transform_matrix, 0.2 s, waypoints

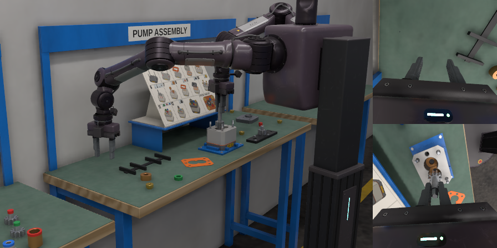R 425 39 1021, 1 1 -100, -100 3 -1, 15. L 515 537 905, 0 0 -100, -88 -48 0, 52. Base. Camera -902 1316 1444, 75 -62 -26, -64 -77 1
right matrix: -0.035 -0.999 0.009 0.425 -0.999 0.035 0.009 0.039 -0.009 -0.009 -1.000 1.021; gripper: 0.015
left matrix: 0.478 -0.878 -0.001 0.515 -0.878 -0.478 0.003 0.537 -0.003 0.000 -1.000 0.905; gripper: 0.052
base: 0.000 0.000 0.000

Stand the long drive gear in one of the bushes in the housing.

right matrix: -0.035 -0.999 0.009 0.426 -0.999 0.035 0.008 0.038 -0.009 -0.008 -1.000 1.012; gripper: 0.007
left matrix: 0.478 -0.878 -0.001 0.515 -0.878 -0.478 0.003 0.537 -0.003 -0.001 -1.000 0.905
